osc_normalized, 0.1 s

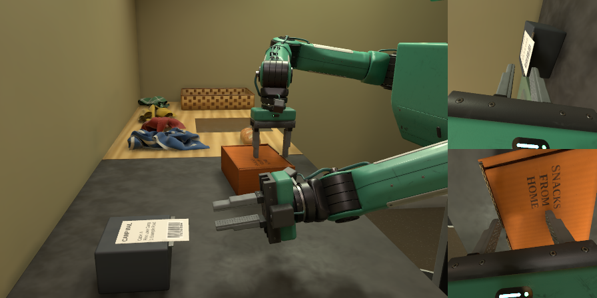R 599 20 86, 2 0 -100, 100 2 2, 71. L 794 393 97, 99 -5 -12, -12 1 -99, 25. Base. Camera 886 963 382, -16 -95 -28, -99 16 0

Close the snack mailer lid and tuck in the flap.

[0.077, -0.042, 0.095, 0.004, 0.003, 0.000, 0.25, 0.000, 0.000, 0.000, 0.000, 0.000, 0.000, 0.55, 0.000, 0.000, 0.000]
